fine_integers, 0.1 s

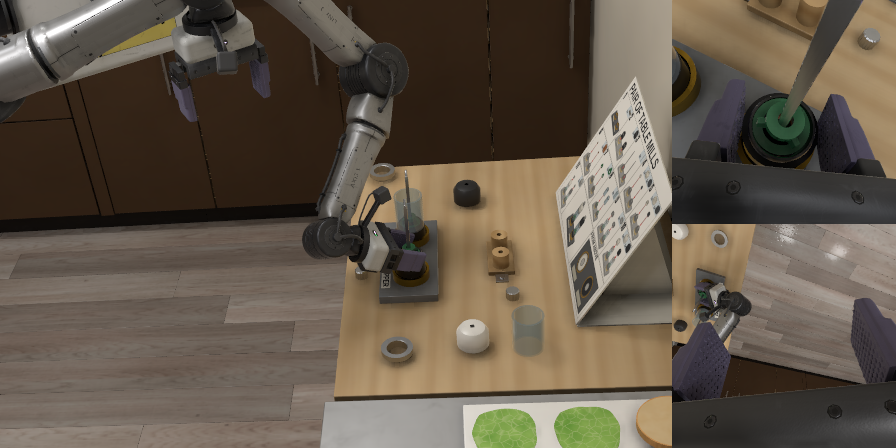R 524 34 1463, 0 0 -100, 0 -100 0, 94. L 305 399 913, 16 88 -45, 98 -18 -1, 55. Base. Camera 1762 -337 2127, -76 31 -57, 44 89 -11
52433,3385,146277,-31415,-5,2,9400,30528,39862,91341,-17075,-14106,-10453,5499,0,0,0

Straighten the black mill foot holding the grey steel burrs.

52444,3378,146285,-31418,-5,-1,9400,30545,39857,90525,-17076,-14106,-10450,4477,5,-2,1
